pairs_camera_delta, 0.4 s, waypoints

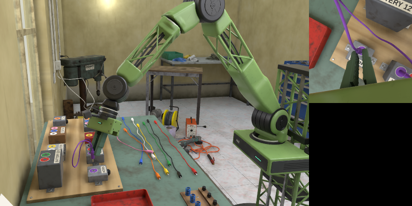R -206 181 952, -30 94 -15, -83 -18 53, 10. Base. Camera 1374, 2 -96 -27

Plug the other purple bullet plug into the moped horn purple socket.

position x=+1 y=+16 z=+5 rotation rx=-1.6 ry=+0.7 rz=+0.7 grip=-10 | base forward=+0 left=+0 turn_left=+0.0
